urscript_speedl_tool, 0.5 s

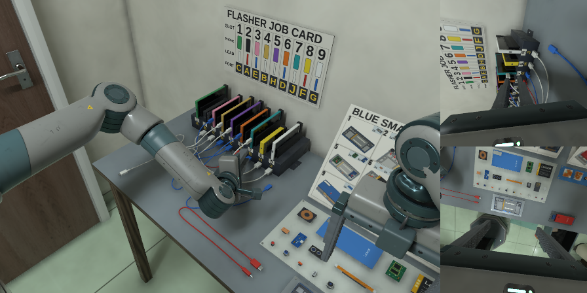R 222 468 248, 0 100 0, 77 0 -64, 128. L 66 663 749, 32 27 91, 8 95 -30, 21. Base. Camera 756, -1 64 77, 100 1 0

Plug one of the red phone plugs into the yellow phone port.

speedl(in_tool([0.000, 0.000, 0.000, 0.00, 0.00, 0.00]), a=5) # right
rq_move(0) # right
speedl(in_tool([-0.026, 0.021, -0.051, -0.56, 0.39, -0.14]), a=5) # left
rq_move(214) # left
set_base([0.000, 0.000, 0.000])
